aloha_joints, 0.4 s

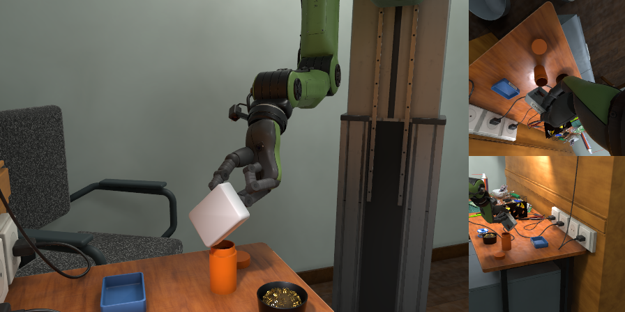R joints 5 -3 87 -45 -151, 587 -167 160, 94 -28 -19, -5 44 -90, 0, tips 16 39 124, 24 58 126, 6 51 125, -10 43 56. Torso joints 861. Camera 1073 99 323, -88 -44 -20, -45 90 0
[0.088, -0.060, 1.510, -0.791, -2.637, 0.00, 0.016, 0.039, 0.124, 0.024, 0.058, 0.126, 0.006, 0.051, 0.125, -0.010, 0.043, 0.056, 0.861]

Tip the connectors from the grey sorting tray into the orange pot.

[0.002, -0.069, 1.488, -0.526, -2.696, 0.00, 0.015, 0.046, 0.122, 0.023, 0.057, 0.125, 0.006, 0.045, 0.122, -0.010, 0.043, 0.056, 0.861]
